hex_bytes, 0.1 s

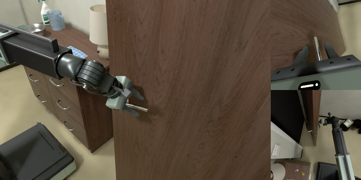R 27 540 547, 55 78 31, -27 51 -82, 55. Camera 1572, 2 64 76, 100 -3 0

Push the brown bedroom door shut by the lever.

7F28168238198118007F7
